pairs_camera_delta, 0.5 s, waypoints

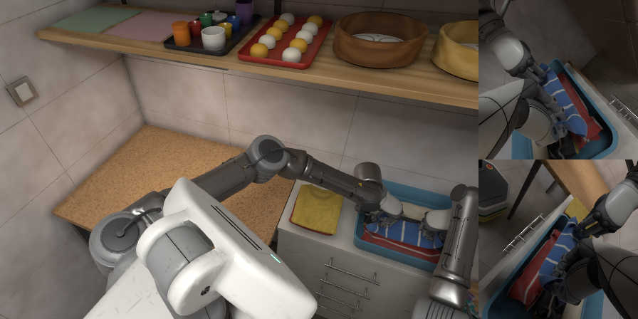R 641 252 953, 39 58 72, -84 -10 54, 1, tips 18 44 133, 25 61 135, 7 62 135, -11 46 60. L 482 210 1011, 3 54 84, -92 -31 23, 1, tips 17 -41 134, 27 -58 136, 8 -57 135, -11 -47 61. Base. Camera 1806, -5 -72 -69

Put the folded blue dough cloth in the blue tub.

R: position x=+13 y=+11 z=-2 rotation rx=+0.1 ry=-1.9 rz=+1.4 grip=-1 thumb thumb_x=+1 thumb_y=+13 thumb_z=-5 index index_x=-1 index_y=-7 index_z=-2 middle middle_x=+0 middle_y=-7 middle_z=-3 ring ring_x=+0 ring_y=-1 ring_z=+1 | L: position x=+11 y=+9 z=-2 rotation rx=+0.0 ry=+1.7 rz=-0.7 grip=-1 thumb thumb_x=+1 thumb_y=-15 thumb_z=-6 index index_x=-3 index_y=+8 index_z=-3 middle middle_x=-1 middle_y=+8 middle_z=-4 ring ring_x=+0 ring_y=+0 ring_z=+0 | base forward=+0 left=+0 turn_left=+0.0
